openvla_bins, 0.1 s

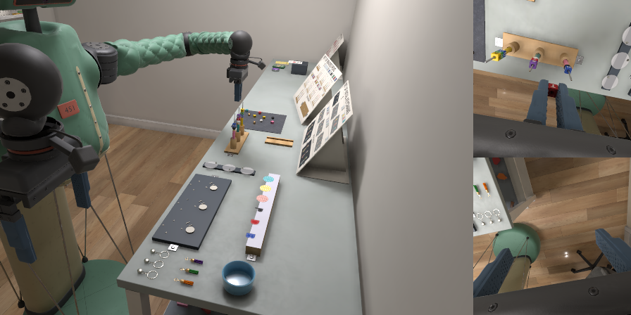R -259 96 495, -5 87 49, -23 46 -86, 110. L 5 -237 1352, -4 87 49, -25 47 -85, 12. Base. Camera 1526, 4 -87 -48

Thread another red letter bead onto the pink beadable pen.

128 128 128 128 128 128 255 126 135 124 127 127 128 19 128 128 128
